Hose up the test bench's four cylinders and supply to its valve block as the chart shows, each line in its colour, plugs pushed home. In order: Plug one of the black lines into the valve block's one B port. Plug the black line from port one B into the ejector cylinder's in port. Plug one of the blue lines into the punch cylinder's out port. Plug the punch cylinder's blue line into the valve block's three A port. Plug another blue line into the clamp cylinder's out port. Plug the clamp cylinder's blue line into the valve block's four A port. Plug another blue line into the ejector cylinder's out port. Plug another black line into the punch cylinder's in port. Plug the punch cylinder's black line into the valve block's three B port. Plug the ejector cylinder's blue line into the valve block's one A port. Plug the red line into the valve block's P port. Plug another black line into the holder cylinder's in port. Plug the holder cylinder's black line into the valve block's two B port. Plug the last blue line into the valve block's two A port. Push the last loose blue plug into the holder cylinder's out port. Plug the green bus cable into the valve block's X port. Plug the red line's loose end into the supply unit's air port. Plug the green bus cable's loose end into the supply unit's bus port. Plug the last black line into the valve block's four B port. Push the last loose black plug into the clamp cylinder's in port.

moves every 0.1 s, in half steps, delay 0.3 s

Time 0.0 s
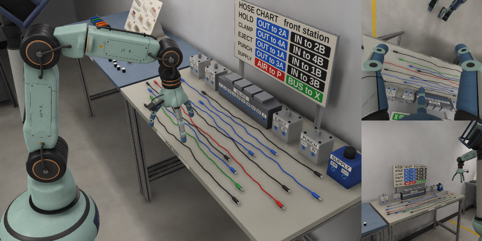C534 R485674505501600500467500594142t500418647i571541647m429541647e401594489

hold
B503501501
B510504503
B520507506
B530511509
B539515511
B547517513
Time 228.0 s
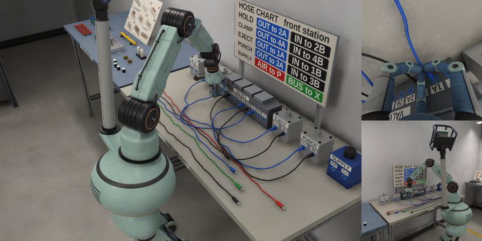C534 R531740660514599507559486580001t500492632i511505633m494501633e490623598

Rm515493488
Rt500510493m515493487
Ri484492488
hold
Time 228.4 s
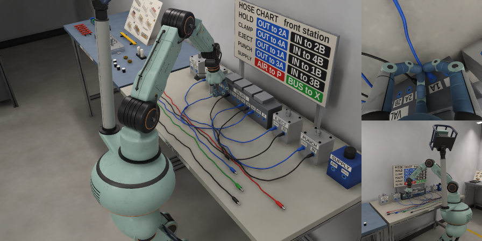C534 R532740661514599507559486580001t500492632i511504633m494501633e491623598

hold
R504500500504498490500t500508494i486493490m514494489
R508500500511498478500t500509494i485493489
R508500500513498474500t500511492i483492486m517492486
R508500504513498476500t500514489i480490482m520491481
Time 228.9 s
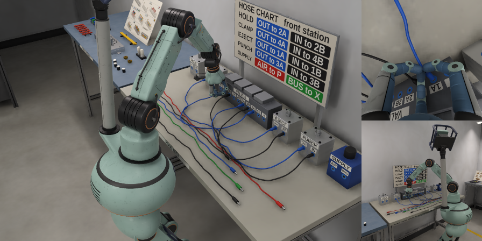C534 R532740661515599507558486580001t500493632i511505633m494501633e491623598

R510500508508498486500t500516487i477489479m522489478
R514500508t500518485i475488475m524488474
R518502511t500520483i473487472m526487471
R522502513t500521480i471486468m528487467
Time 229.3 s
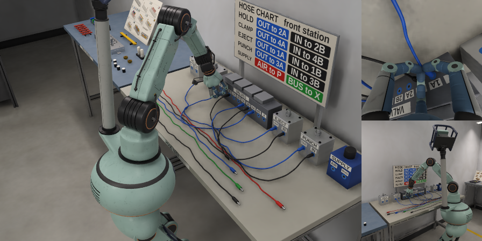C534 R533740661531594516553469579000t500493632i511504633m494501632e487620596

R524500513t500522481i472487469
R522500511i472487469
R520500511m528488468
hold
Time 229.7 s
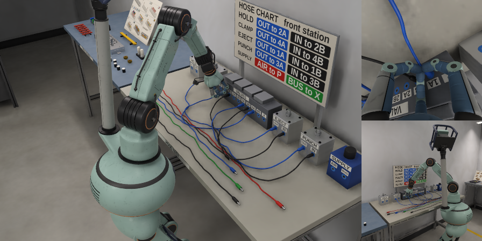C534 R535740662532593516552468579000t500492632i510502632m495500632e488620597

R510498504
R500498498
R492500496
R488500494
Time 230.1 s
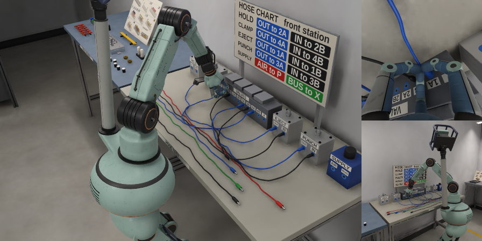C534 R535740662533593517552468579000t500492632i510502632m495499632e488621597

R492500494
Rt500521480i472486469
Rt500521480m528486467
hold
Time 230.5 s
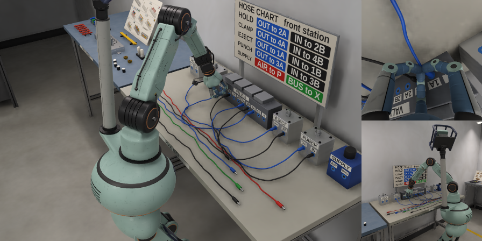C534 R534740661532593517552467579000t500494632i510503632m495501632e487619596

Rm528486468
R496498496t500514487i478490479m521490478
R494498496t500499496i494498493m504500493
R494498496t500488500i506505500m490508500
R492492496t500486501i507506500m488509501
R482470493t500486503i508505501m488509503
R474452493500498500500t500495501i504503500m494504501
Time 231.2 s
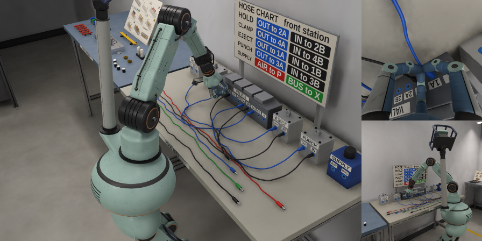C534 R533740661532593517553468579001t500492631i511505632m494502631e487619596

R468458497498486502500i501501500
R466470503498474502500t500502500m500499500
R464484507496468504500
R462492511496464504500
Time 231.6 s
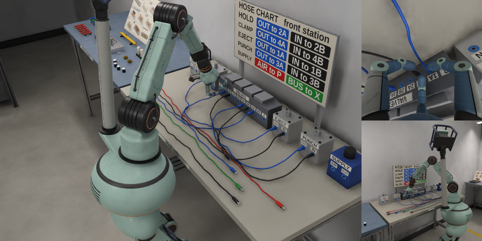C534 R530734660532593517552468579026t500478633i518510633m482511632e484615593

R460496511496464506500
R460498511496464506500
R462498513496462504500
R462498513496462504500
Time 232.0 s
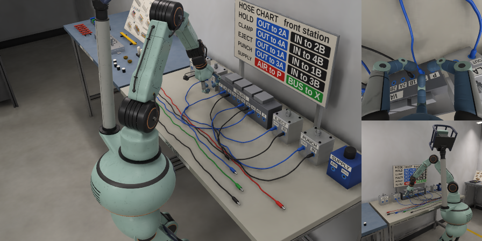C534 R520730662525594522530471591024t500480633i517510632m482510632e481612589

R462498513496464504500
R462498513496464502500
R462498513496464502500
R462498513494464504500
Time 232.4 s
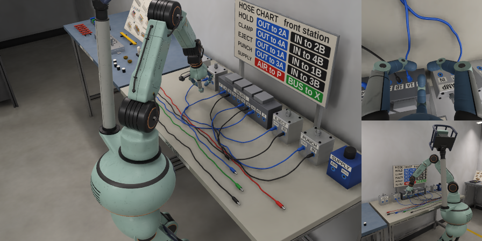C534 R513729664517596524507474596024t500480633i517510632m482510632e479611589

R460498513494462502500
R462500513496462500500
R460500513494464502500
R458500513494464502500
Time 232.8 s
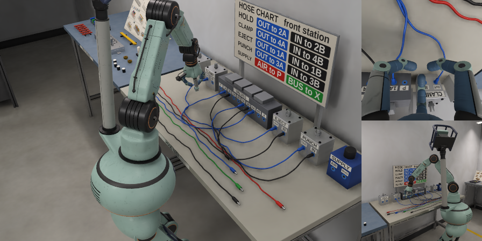C534 R503729667508597523477479595024t500480633i517510632m482510632e477611590

R460500513496464500500
R460500513496464500500
R458500513494464500500
R455500514494464500500
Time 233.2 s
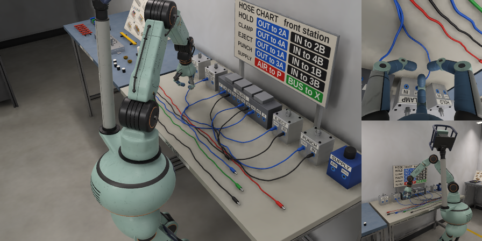C534 R493729670501598521452482586024t500480633i517510632m482510632e475611592

R457500515496464498500
R460500513496466498500
R464500511496470500500
R474500509496478500500
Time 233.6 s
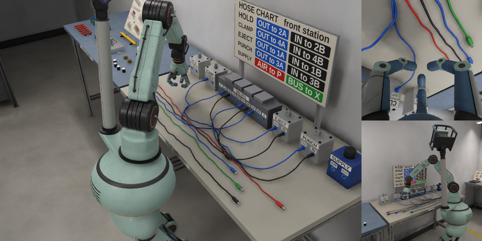C534 R483729672497599517429486570024t500480633i517510632m482510632e473613595

R486500506498488500500
R496500500500496500500
hold
hold
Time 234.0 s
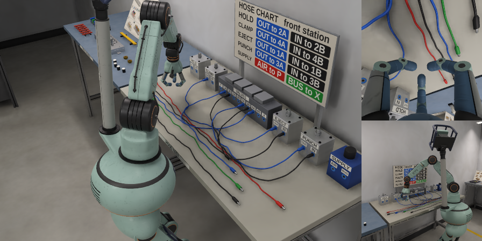C534 R476729674495599513417489554024t500480633i517510632m482510632e470614598

hold
B500503500
B500508500
B499513500
R498502504 B499518500
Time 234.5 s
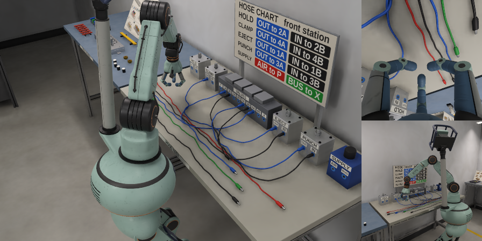C534 R476729674495599513416489554024t500480633i517510632m482510632e470614598

B499523501
B499526501
B499529500
B499533500
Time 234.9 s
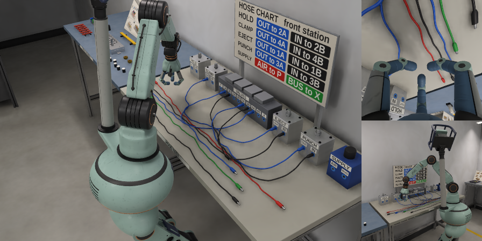C534 R474729679495599513416489554024t500480633i517510632m482510632e467614603

B499535500
B499536501
B499536501
B499535500
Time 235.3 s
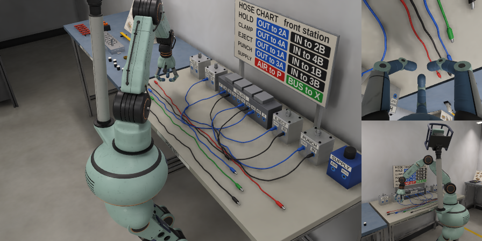C534 R467729690495599513416489554024t500480633i517510632m482510632e460614614

B499533500
B499532501
B499529501
B499526500
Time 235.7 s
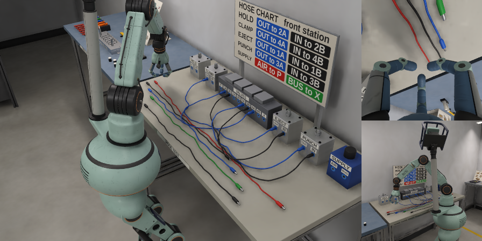C534 R459729704495599513416489553024t500480633i517510632m482510632e452614627

B499521500
B499516500
B499511500
B500507500
